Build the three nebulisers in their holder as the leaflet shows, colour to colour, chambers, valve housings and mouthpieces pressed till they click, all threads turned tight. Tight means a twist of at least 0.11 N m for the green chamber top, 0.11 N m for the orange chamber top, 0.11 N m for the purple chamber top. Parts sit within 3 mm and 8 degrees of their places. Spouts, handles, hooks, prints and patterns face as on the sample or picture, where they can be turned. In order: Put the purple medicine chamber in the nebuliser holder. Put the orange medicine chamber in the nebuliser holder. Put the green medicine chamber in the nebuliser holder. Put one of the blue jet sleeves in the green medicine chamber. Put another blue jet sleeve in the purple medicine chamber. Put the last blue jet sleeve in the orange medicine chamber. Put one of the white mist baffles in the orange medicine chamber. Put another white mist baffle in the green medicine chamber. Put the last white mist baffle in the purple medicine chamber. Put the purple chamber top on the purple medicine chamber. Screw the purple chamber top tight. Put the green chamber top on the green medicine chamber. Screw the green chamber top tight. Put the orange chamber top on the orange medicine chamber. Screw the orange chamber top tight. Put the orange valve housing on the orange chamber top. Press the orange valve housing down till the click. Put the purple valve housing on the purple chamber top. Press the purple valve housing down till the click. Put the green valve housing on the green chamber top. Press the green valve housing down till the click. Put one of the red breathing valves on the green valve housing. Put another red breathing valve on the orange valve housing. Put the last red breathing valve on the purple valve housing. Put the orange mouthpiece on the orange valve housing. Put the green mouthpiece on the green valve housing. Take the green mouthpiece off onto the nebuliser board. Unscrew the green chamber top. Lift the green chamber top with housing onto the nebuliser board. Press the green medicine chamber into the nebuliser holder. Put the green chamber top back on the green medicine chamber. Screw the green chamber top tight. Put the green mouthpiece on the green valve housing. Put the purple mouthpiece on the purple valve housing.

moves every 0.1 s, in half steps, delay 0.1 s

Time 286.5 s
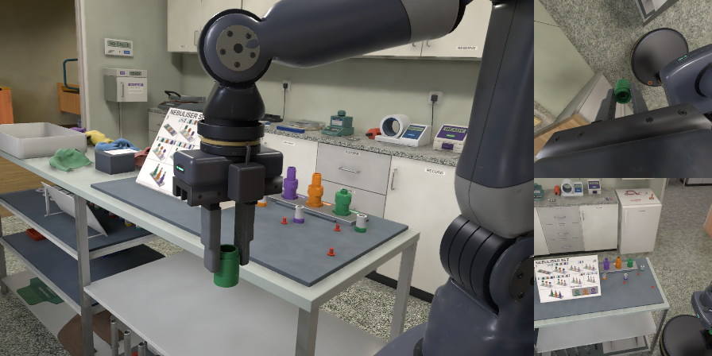C515 R489551356500600500582500558027e564461372

B500485524
B500489517
B500494510
B500497504
B500495501
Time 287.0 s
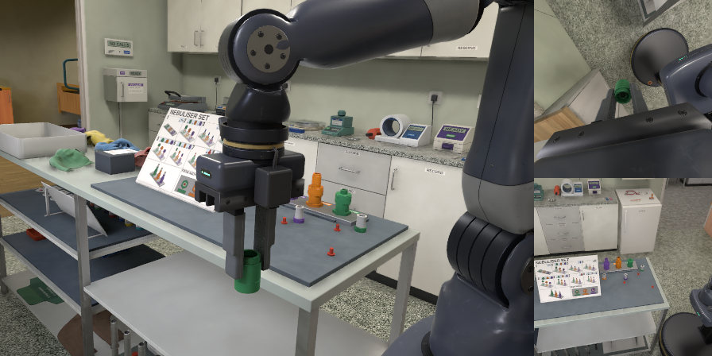C515 R494551354500600500577500563027e569461375

B500489500
B500480500
B500471500
B500464500
B500457500
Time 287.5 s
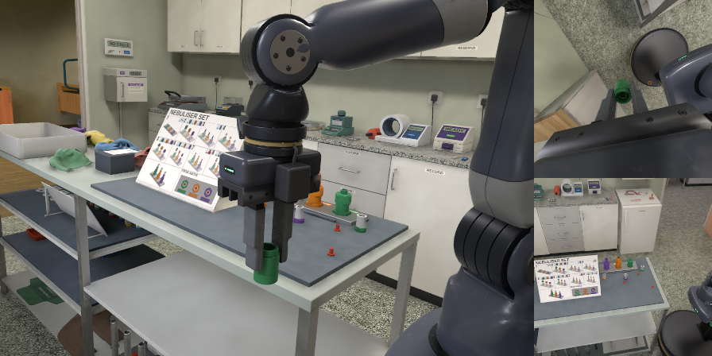C515 R501551361500600500577500563027e575461381

B500452500
B500446500
B500441500
B500437501
B500434501
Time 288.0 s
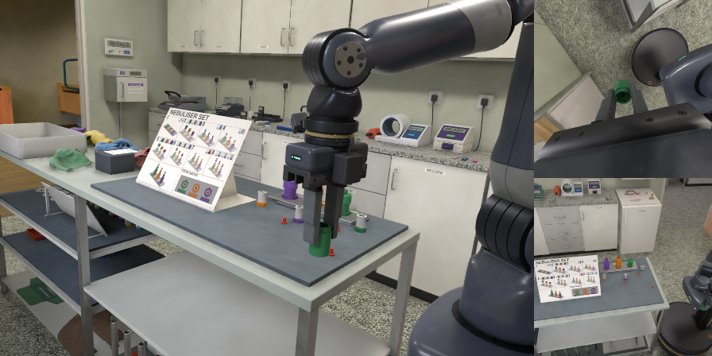C515 R520551383500600500577500563027e593461402

B500431500
B500428500
B500428500
B500430500
B500429500
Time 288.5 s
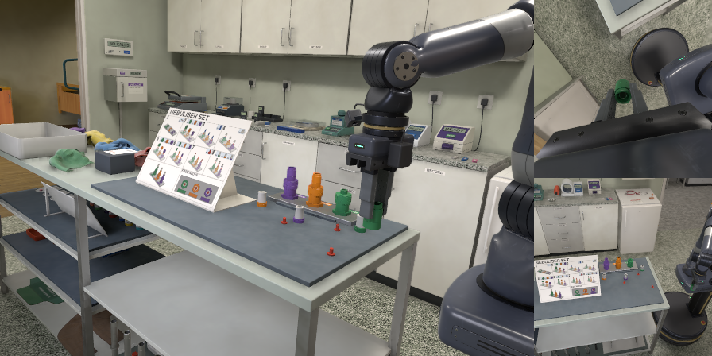C515 R545551411500600500577500563027e618461430

B500431501
B500436501
B500439500
B500445500
B500449500
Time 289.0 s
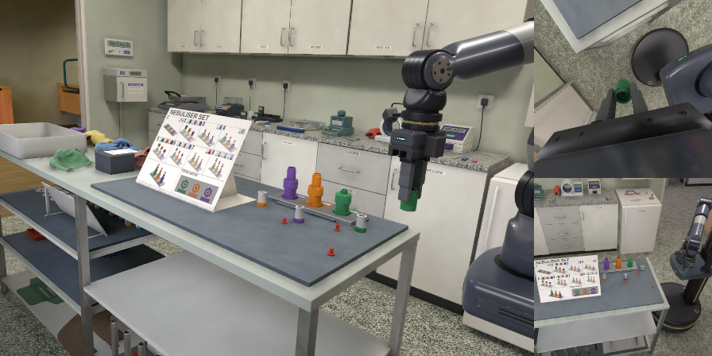C515 R567551435500600500577500564027e642461456

B500456500
B500462500
B500470501
B500478500
B500486500
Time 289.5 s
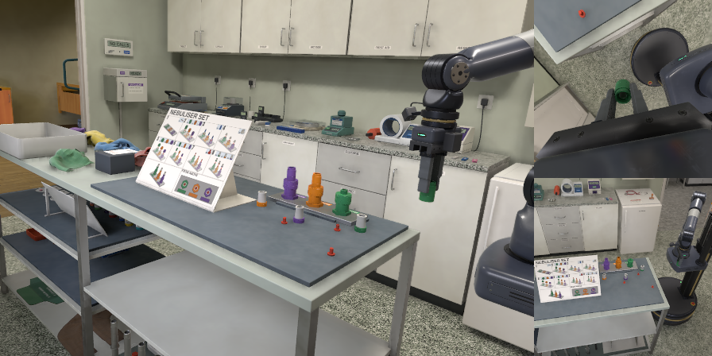C515 R583551453500600500577500564027e657461474

B500493500
hold
hold
hold
hold
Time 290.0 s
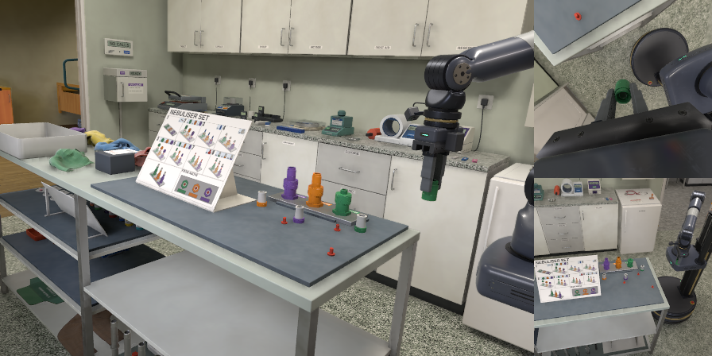C515 R585551454500600500577500564027e660461476

hold
B500498503
B500495508
B501491515
B501487521
B501483528
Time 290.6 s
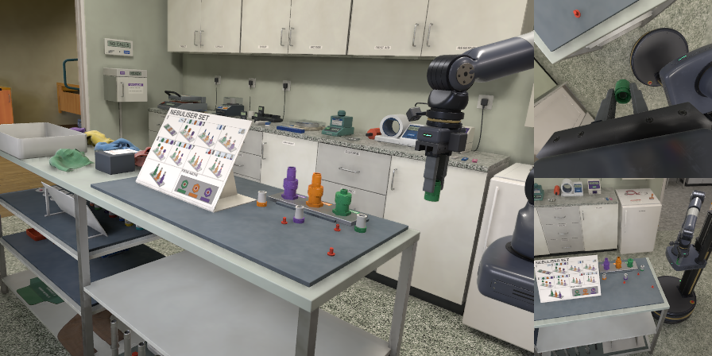C515 R586551454500600500576500566027e661461478

B501478535
B502475541
B502471547
B503468553
B503465558
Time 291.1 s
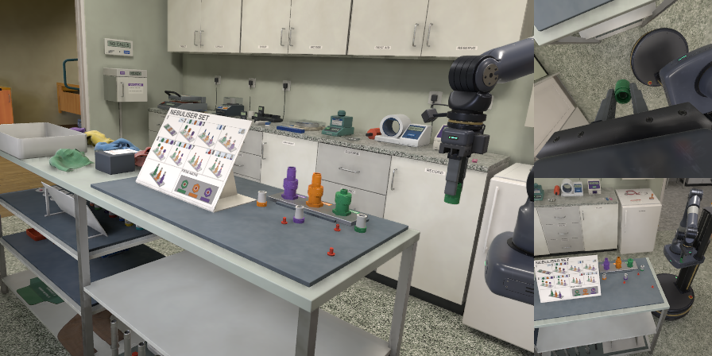C515 R596551451500600500566500575027e667461484

B504461564
B504459566
B505457570
B505455574
B505454577
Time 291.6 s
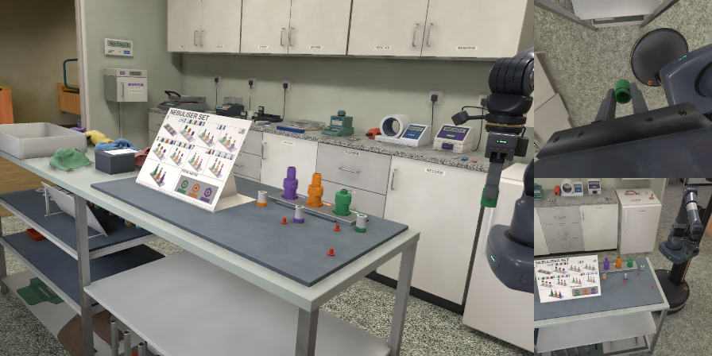C515 R615551449500600500546500589027e675461499

B505451581
B506450582
B506449583
B506450583
B506448586
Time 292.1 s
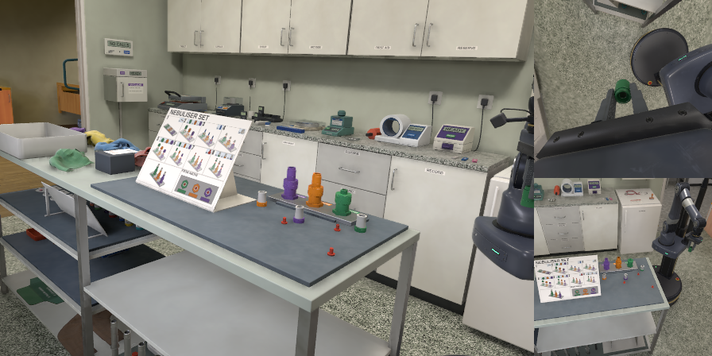C515 R638551453500600500517500599027e681461518

B506449584
B506450583
B506450582
B505451581
B505453577
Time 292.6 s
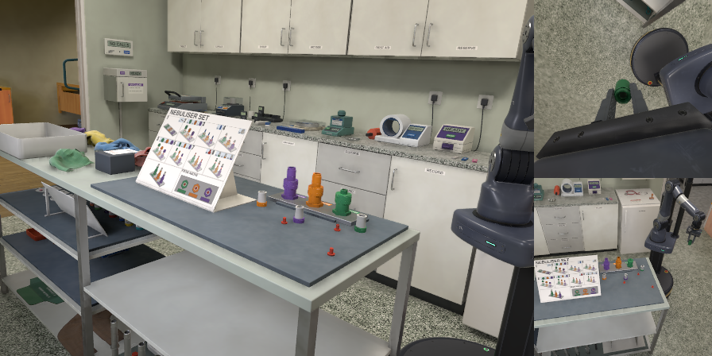C515 R660551463500600500485500599027e679461539

B505455574
B505456573
B504460567
B504462564
B503465557
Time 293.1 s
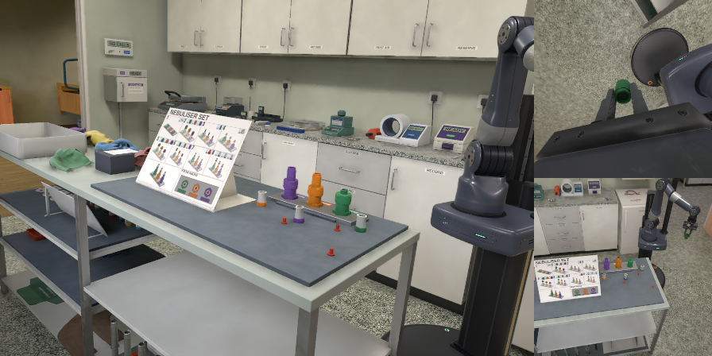C515 R675551479500600500458500591027e673461557

B503467553
B502471547
B502475541
B501479535
B501483528
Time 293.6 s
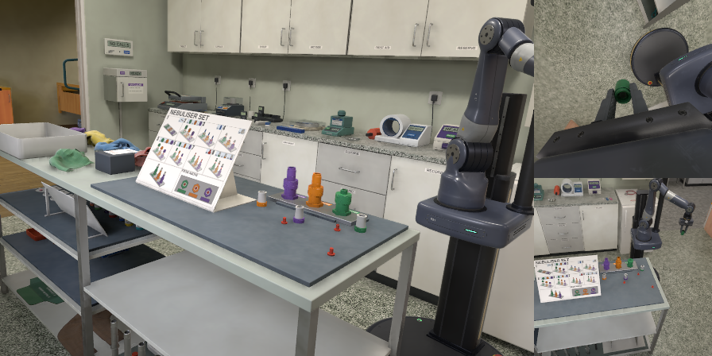C515 R683551491500600500442500581027e666461568

B501487522
B501491515
B500495508
B500502503
B501515500
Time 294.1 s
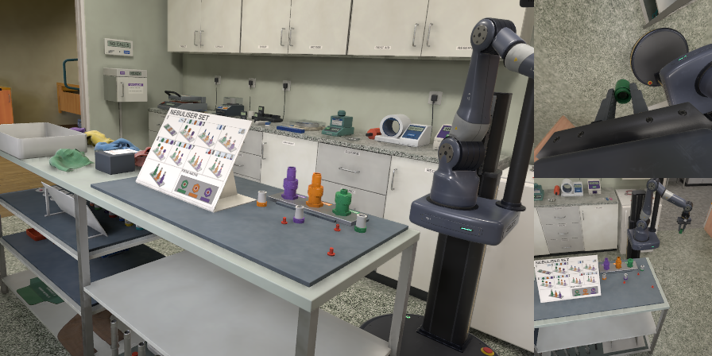C515 R685551496500600500436500577027e662461571

B501529500
B501537500
B501532500
B501517500
hold
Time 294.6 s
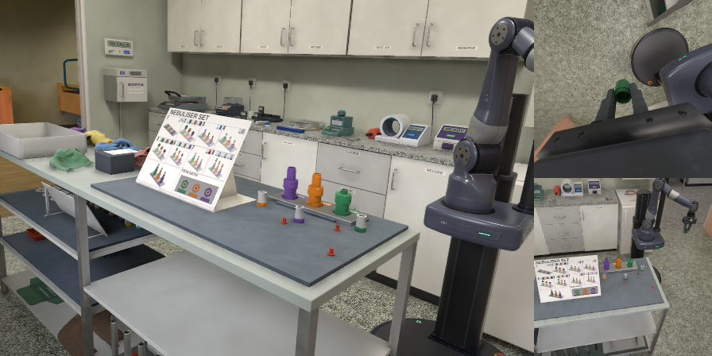C515 R696551486500600501436500577027e672461562

hold
hold
hold
hold
hold
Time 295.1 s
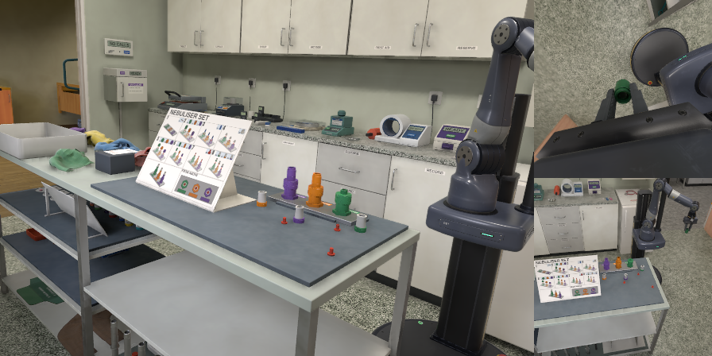C515 R696551486500600500436500577027e673461561

hold
R486488508
R468480514
R440484526
R416494537500498500500
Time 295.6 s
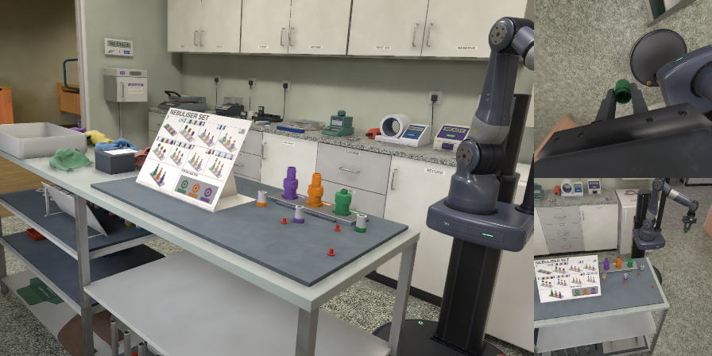C515 R691548488501600500436500577027e672461564

R404500543
R398506545500498502500
R394510545500498502500
R398510545500498502500
R396512545500498502500
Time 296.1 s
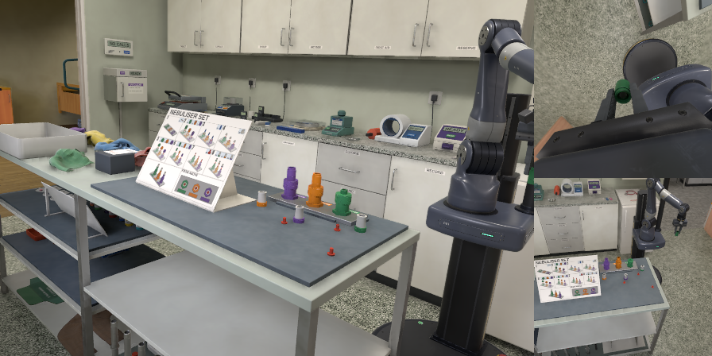C515 R668549498501600500434501576027e670461576

R396514545500498502500
R394514545502496502500
R396514545
R396516545500498502500
R396516545500498502500
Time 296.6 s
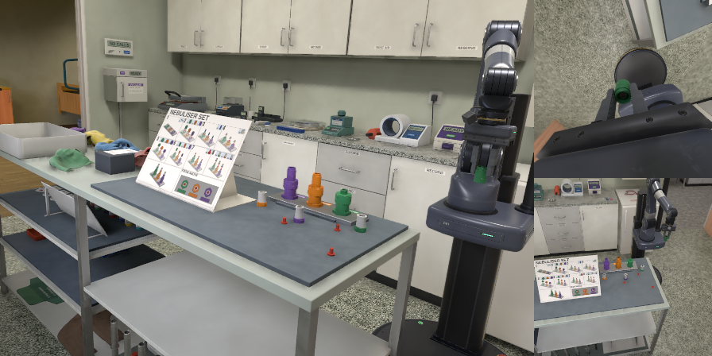C515 R640553509501600500433500574027e674461579

R396514545
R394516545500498502500
R396516545500496500500
R398516543
R398518543502498502500
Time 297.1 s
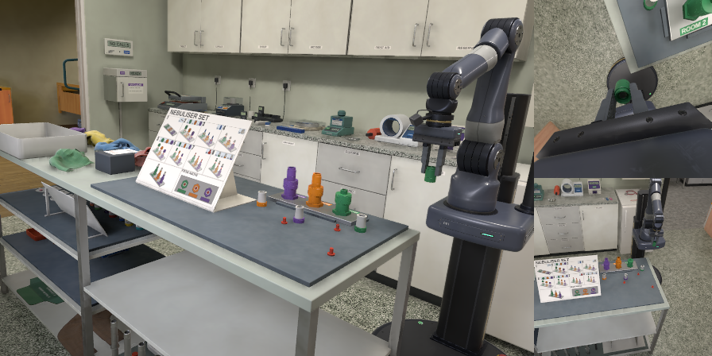C515 R612557521501600499431501572027e669461571

R394518545
R396518545500496502500
R396518543
R398518543
R398520545500498502500
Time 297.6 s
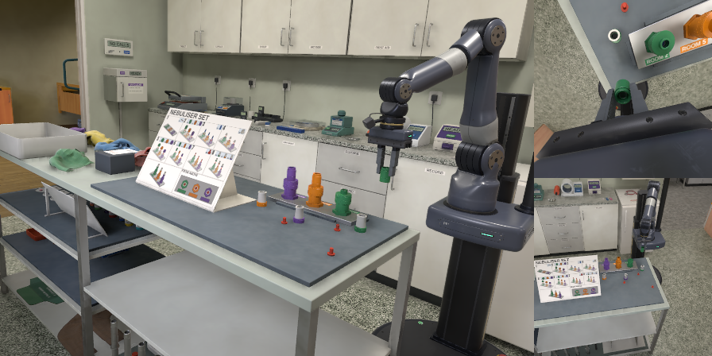C515 R582562534501600499429501571027e652463564

R402522543
R410524539502498502500
R434526526
R462524514
R484512506
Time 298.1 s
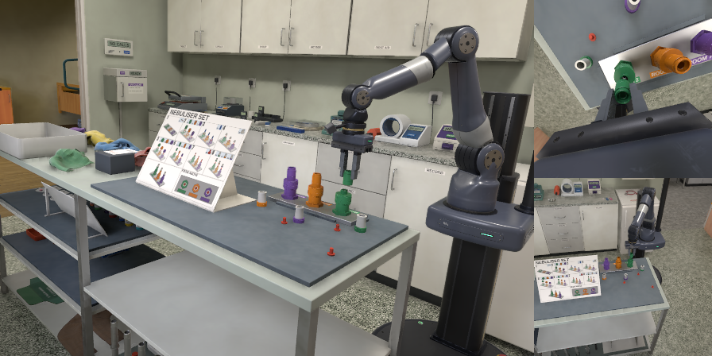C515 R560569543500600500428500570027e632469562

R496502502
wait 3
R502500500
R504502498
hold
hold
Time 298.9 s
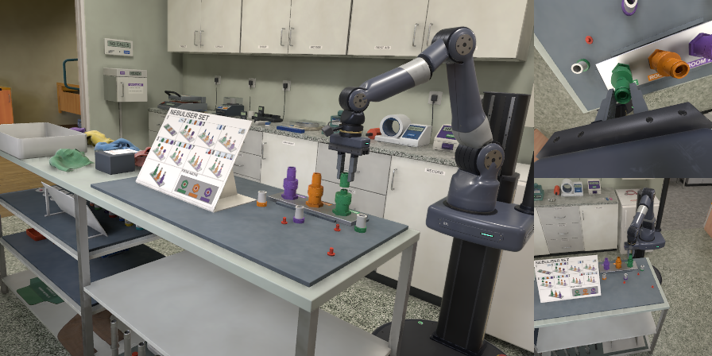C515 R559570543500600500428500570027e630470562

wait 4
R500506498
R500512496498502498500
R500512498498512498500
R500504500500524500500
R500500500500528502500
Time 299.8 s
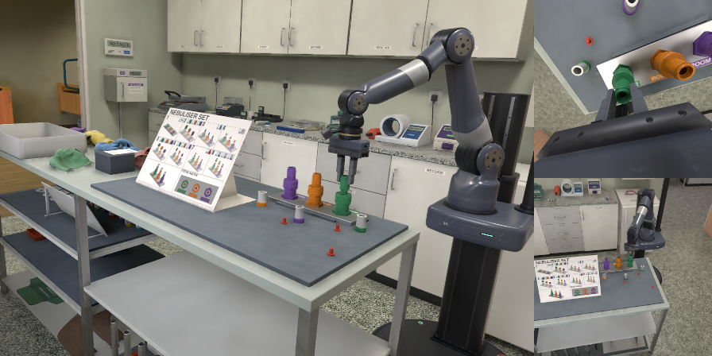C515 R559572543501600499431501573027e629471561

R502500500500528500500
R502500502500528500500
R500502500500530500500
R500502500500530500500
R500500500500528500500
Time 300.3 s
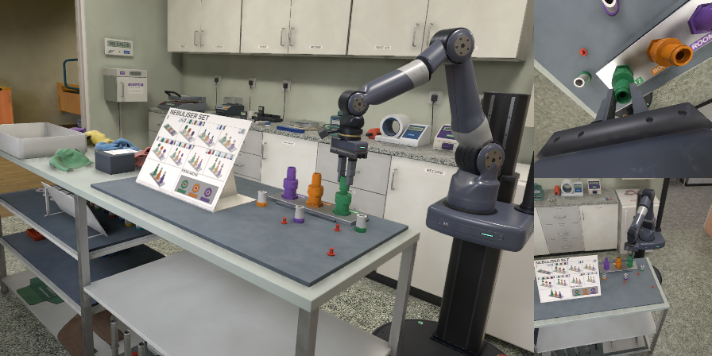C515 R559573543500600499453501588027e629471561

R502500502500528500500
R502500502500526500500
R500500500500518500500
R500500500
hold
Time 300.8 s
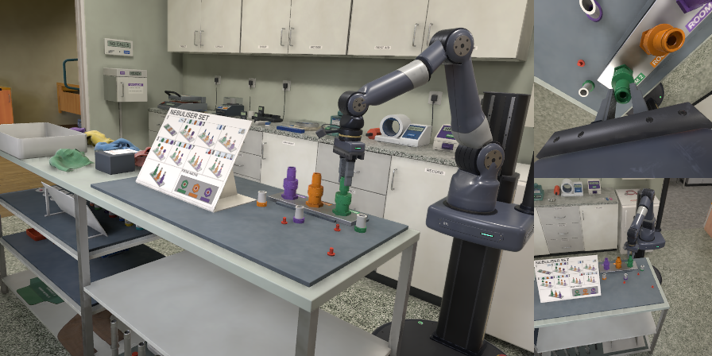C515 R559573543500600499474501597027e629471561

hold
R502506500
R502514500
hold
hold
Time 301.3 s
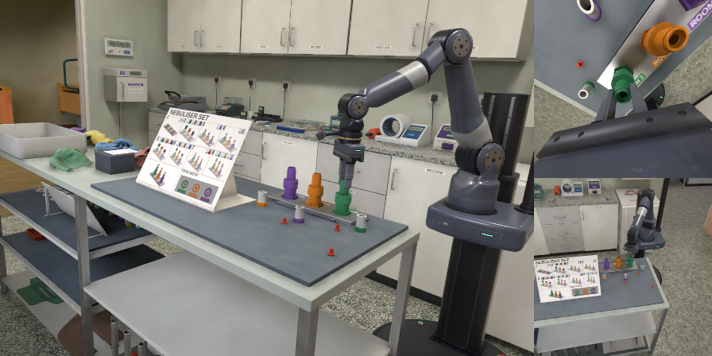C515 R559575542500600499476501597027e628471561

hold
R500500502500500500510
hold
hold
hold
R502492500
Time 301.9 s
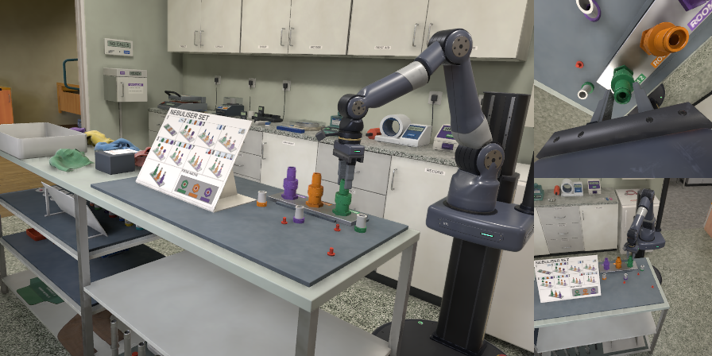C515 R559575543500600499476501597037e628472561

R502480500
R500470500
R500470500
R502478500
hold
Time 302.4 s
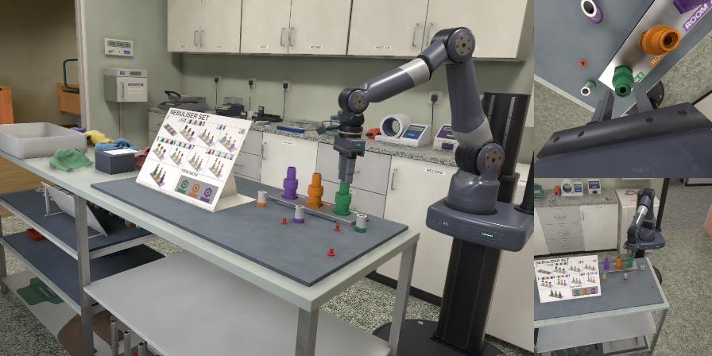C515 R559571543500600499476501597037e630470561

hold
R500500502500500500474
hold
hold
hold
hold
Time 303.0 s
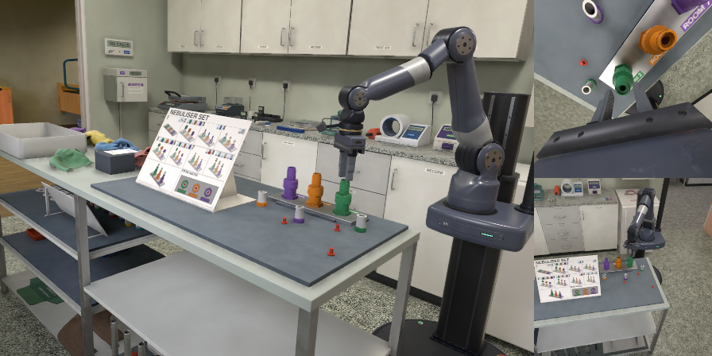C515 R559569543500600499476501597032e630470562

hold
hold
hold
hold
R502504500
R502512500
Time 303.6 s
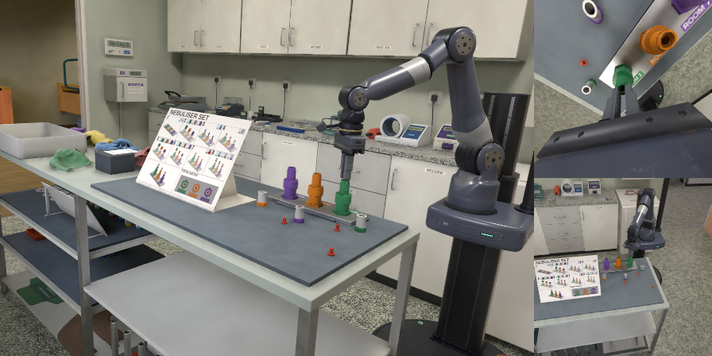C515 R559569543500600499476501597011e630470562

R500516500
R500520500
R500528500
R502534500
hold
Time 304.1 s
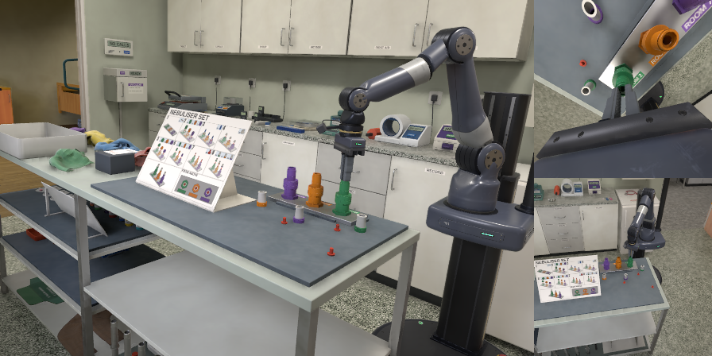C515 R559570543499600499476500597011e630470561

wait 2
R502522500
R502510500
R500498500
R500490500
R502488500
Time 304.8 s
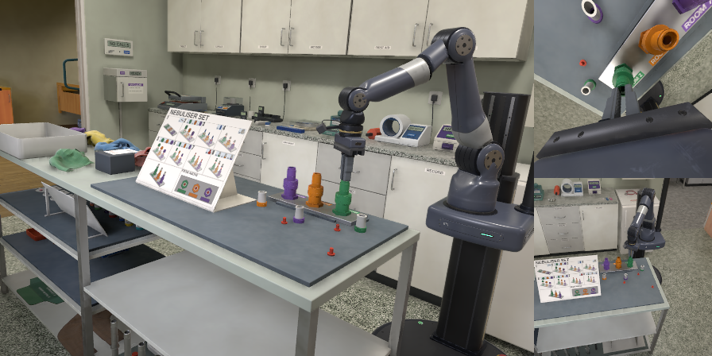C515 R559570542500600500476500597011e630471561

hold
hold
hold
R498486492500500500513
R494476480
R488486456500498500500
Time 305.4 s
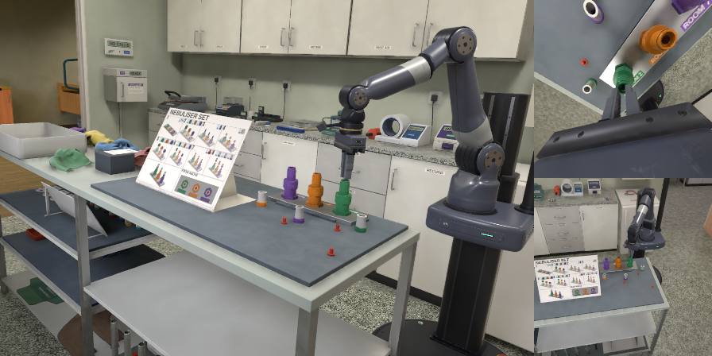C515 R559568542500600499476501597012e631470561

R482506432500496500500
R478528418500492500500
R477544416500492500500
R480558426498494500500
R484564442498494500500
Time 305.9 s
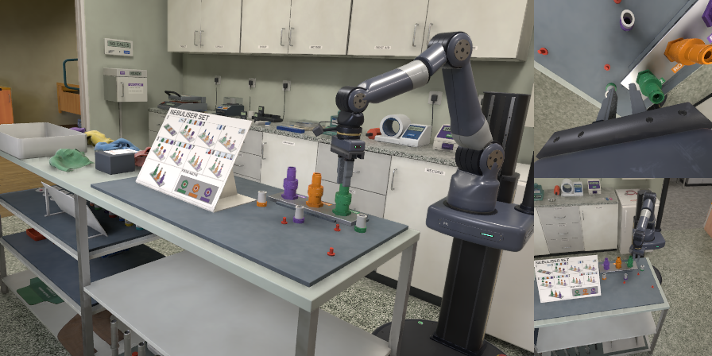C515 R554571524500600500471500596024e624475553

R492554468
R498538486
R500518498
hold
hold
